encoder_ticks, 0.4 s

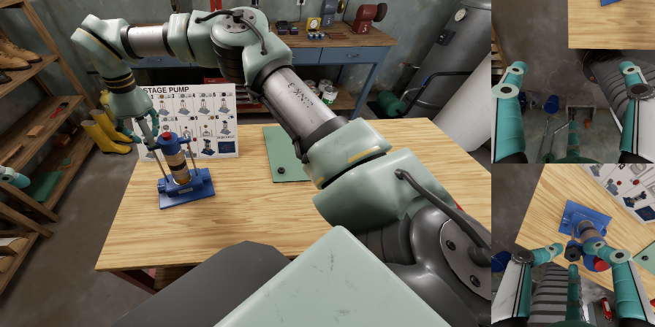R joints 106 10 -107 62 -102 103 -47, 602 -62 267, -1 0 -100, -44 -90 1, 37, tips 0 -26 146, 23 13 147, -23 13 146. L joints 120 44 -93 106 -109 125 -70, 438 217 395, 0 0 -100, 0 -100 0, 142, tips 0 82 147, 71 -41 147, -71 -41 147. Torso joints 426. Base. Head -35 48. Camera 92 -44 639, 55 -38 -74, -57 -82 0
3250,2164,829,2754,892,3218,1511,37,0,-26,146,23,13,147,-23,13,146,3408,2545,990,3252,811,3475,1251,142,0,82,147,71,-41,147,-71,-41,147,426,0,0,2048,1653,2593

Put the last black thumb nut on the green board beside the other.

3246,2165,829,2763,886,3211,1543,35,0,-24,146,21,12,147,-22,12,146,3408,2545,990,3252,811,3475,1251,142,0,82,147,71,-41,147,-71,-41,147,426,0,0,2048,1653,2593
